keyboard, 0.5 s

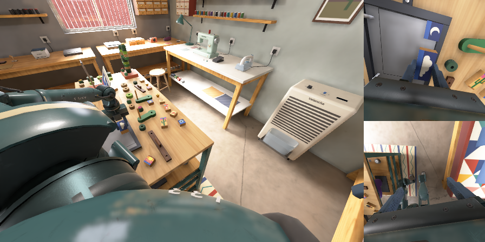R 375 245 33, 0 100 0, 77 0 -64, 110. L -332 487 467, 0 100 0, 82 0 57, 39. Base. Head 39 44. Camera 564, 0 69 72, 100 0 0

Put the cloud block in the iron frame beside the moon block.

L> a9 f29 w12 x9
